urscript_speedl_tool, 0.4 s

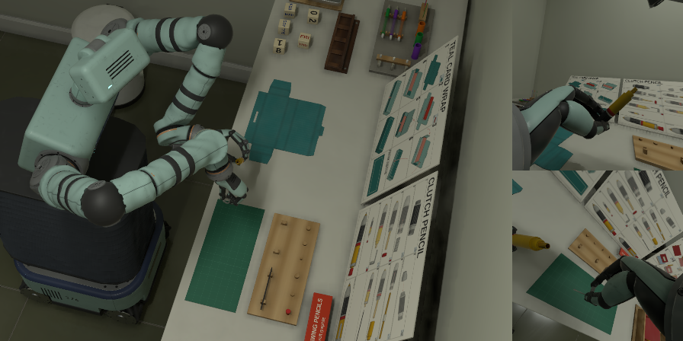R -31 1631 948, -27 96 3, 87 25 -43, 5, tips 13 26 105, 14 49 105, 5 38 53. L -1 1657 1086, 66 38 -65, -74 49 -47, 10, tips 12 -28 104, 17 -50 105, 3 -51 104. Base. Camera 1777, 2 84 54, 100 -2 0

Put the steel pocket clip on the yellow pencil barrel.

speedl(in_tool([0.113, -0.054, -0.131, 0.23, -0.66, 0.31]), a=5) # right
rq_move(253) # right
set_thumb([0.002, -0.001, 0.002]) # right
set_index([-0.002, 0.000, 0.002]) # right
set_middle([0.000, 0.000, 0.000]) # right
speedl(in_tool([-0.001, -0.001, -0.001, 0.00, 0.00, 0.00]), a=5) # left
rq_move(255) # left
set_thumb([0.000, 0.000, 0.000]) # left
set_index([0.000, 0.000, 0.000]) # left
set_middle([0.000, 0.000, 0.000]) # left
set_base([0.000, -0.001, -0.001])
